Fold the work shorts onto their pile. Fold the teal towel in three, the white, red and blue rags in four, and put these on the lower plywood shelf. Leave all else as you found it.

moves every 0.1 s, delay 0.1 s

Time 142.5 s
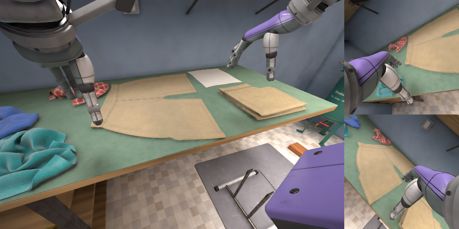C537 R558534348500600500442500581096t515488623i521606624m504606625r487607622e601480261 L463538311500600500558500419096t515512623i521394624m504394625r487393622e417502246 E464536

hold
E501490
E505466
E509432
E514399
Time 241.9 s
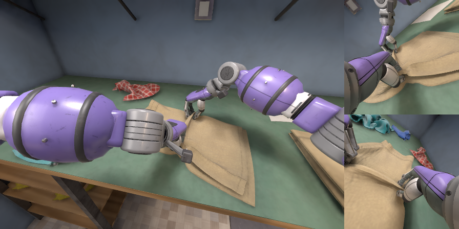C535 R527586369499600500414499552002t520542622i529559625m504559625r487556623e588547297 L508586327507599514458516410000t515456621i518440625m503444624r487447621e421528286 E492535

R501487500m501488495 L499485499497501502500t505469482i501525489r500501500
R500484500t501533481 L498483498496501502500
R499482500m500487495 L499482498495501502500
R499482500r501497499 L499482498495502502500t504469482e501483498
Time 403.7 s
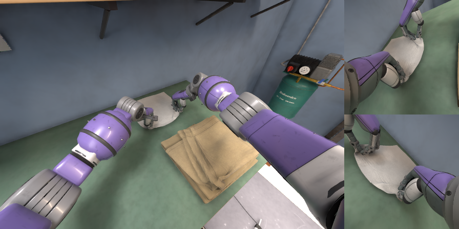C542 R513624396499600501418499557001t516542620i521558623m504560623r487559622e546559315 L477624367500600501485501401000t515455620i520446622m504442623r488442622e441578275 E482542

R497505501t501509497i500493498r500498500 L499506502t502492498i500505499
R498506500i500492498m500497499 L499506502t502492497m500502500r500502500
Rt501511496m500496499r500498500 Lt502491497i500505499m500502500r500502500
Lt502490496m500502500r500502500
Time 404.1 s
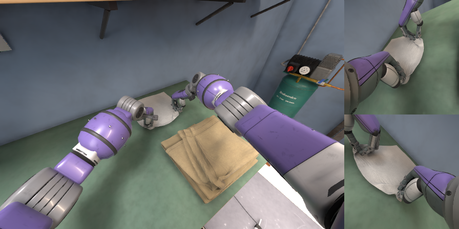C542 R512624397499600501418499557001t517541621i521557624m504558624r487557622e544557316 L477624367500600501485501401000t515456621i521448623m504445623r488444622e442578275 E482542

R498505500i499492497r500498500
Lt503489496i499505498m500502500r500502499
Rt501512496
Ri500491497
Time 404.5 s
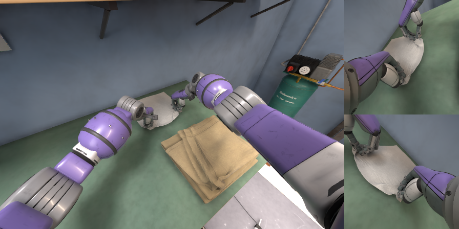C542 R512623397500600501418499557001t516542621i521557624m504558624r487555622e544557316 L477624368500600501485501401000t514456621i520448623m504447623r488447621e442578275 E482542

Rm500496499
Rt501512496r500499500 Li500506498
R499506499t501516494i499488496m500495498e496499501 Lt503485493i500508497m501503499
Rt502524488i498484493m501492496 Lt504477489i499512495m501505498
Rt503525487i499483492 Lt505477488i499513494r500501500
R500506500i499482492m501492496r500499500 Lt505477488m500505498
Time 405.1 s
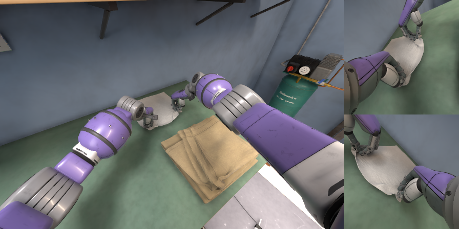C542 R512624397499600501418499557000t516542622i521557625m504557624r487554622e543556316 L477624368500600501485501401000t514454621i521449623m505448623r488447621e442578275 E482542

Rt503525487 Li499514494m500506498r500502500
Lt505478488
Rt504525487m500492497 Lt505480489
Lt500512505i497494503m500498502r500501500
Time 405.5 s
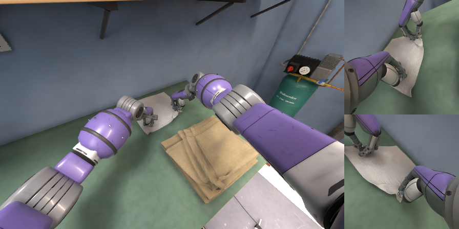C542 R512624397499600501418499557000t515542621i518557625m505556624r487553622e543556316 L476624368500600501485501401000t515448619i524452622m504448623r488449621e442578275 E482542

Ri502481492 Lt500510506i496497503m500501502r500504500
Rt504526487r500499500 Li497498503
Lt502505504i499500501m500502501
Rm500492496 Lt502503503i500502500m500503501
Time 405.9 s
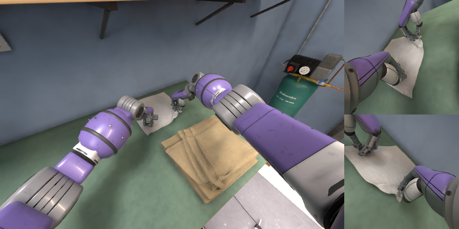C542 R512623397499600501418499557000t517543621i523557625m504556624r487553622e543556316 L477623368500600501485501401000t513452622i521452625m504449625r488453621e442577275 E482542

R500501501500500500500t502526487i496480492 L500501501500500500500t502502503m500504501
Rm501491496r500499500 Lt502502502m500504501
R500502501i498479491 Lt503493497i498509497m501505498
Rt505527486 L499503500t505477489i497517492m501510495
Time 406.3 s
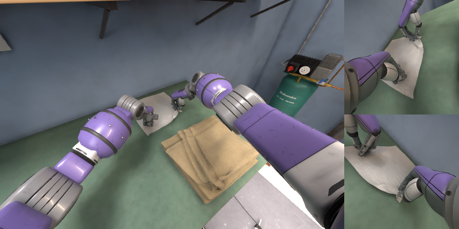C542 R512623397499600501418499557000t514543622i516558625m504555624r487552622e544556315 L477623368500600502485502401000t513451624i522450626m503451626r488453621e442577275 E482542

Rm500491496r500499500 Lt507467482i496522489m502513493
Rt504527486 Lt507468483
Ri499478490
R501501499 L499502499
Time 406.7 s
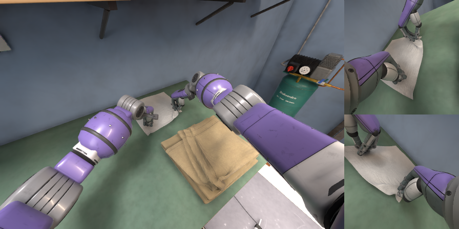C542 R512623397499600501418499557000t516543622i521558626m504554624r487551622e544556315 L477623368500600502485502401000t512448623i521452625m502451626r488453621e442577275 E482542

R502499498 L499499498
R503497496 L498497497
R504495495 L499495497
R504492496 L500493497
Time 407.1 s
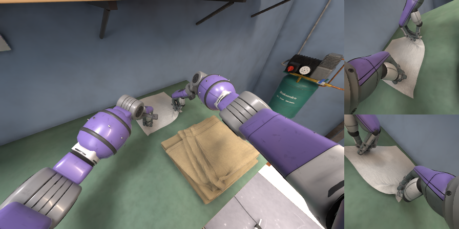C542 R513622396500600501418499557000t517543622i523558626m503554625r487551622e552562313 L477622367500600501485501401000t512448623i521452625m502450626r488453621e441578274 E482542

R504492496 L500492497
R504491496 L500491497
R505492495 L500491496t502509501i500497501m502499499r500496500
R505490495 L501490496i501497501
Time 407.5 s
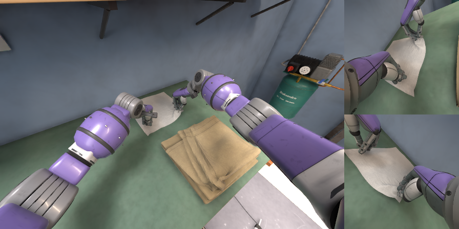C542 R514619394500600501418499557000t517543622i523558626m503554625r487551622e556564312 L477619366500600501485501401000t512448623i521452625m502450626r488453621e440578274 E482542

R505491495 L501491496t501508501
R504491495 L501491496t500506501m500501500
R504491496 L501491496t500503500i501499500
R504491496 L501491496t500504500
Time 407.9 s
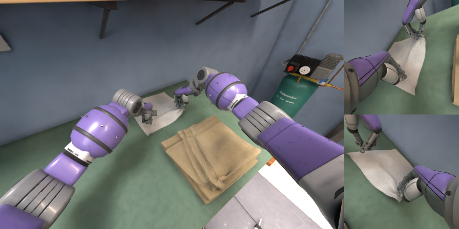C542 R516615392499600501418499557000t517543622i523558626m503554625r487551622e562565311 L477615364500600501485502401000t513451622i522451625m504449626r488449621e438577273 E482542

R503492496 L502492497
R503493497 L502493497t499502500i501498501
R503494497 L501494497t499502500m499499500
R502496498 L501495498i501498501
